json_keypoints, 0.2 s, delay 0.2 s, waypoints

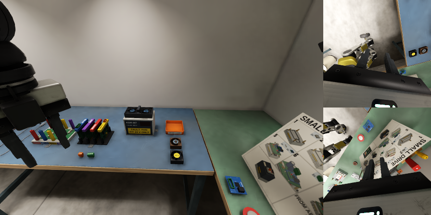R 440 -341 376, 0 0 -100, 90 -44 0, 18. L 250 261 336, 0 0 -100, 91 -42 0, 42. Base. Camera 129 18 523, 85 17 -50, 19 -98 0
{"right": {"points": [440.1, -341.2, 496.0, 423.1, -332.4, 376.0, 456.9, -348.8, 375.9]}, "left": {"points": [250.3, 260.5, 456.3, 278.3, 247.3, 336.2, 222.1, 273.7, 336.3]}, "base": [0.0, 0.0, 0.000]}

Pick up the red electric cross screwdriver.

{"right": {"points": [439.3, -342.4, 496.0, 422.3, -333.6, 376.0, 456.1, -350.0, 375.9]}, "left": {"points": [250.0, 260.3, 456.5, 278.0, 247.2, 336.4, 221.8, 273.5, 336.5]}, "base": [3.3, -0.1, -0.112]}
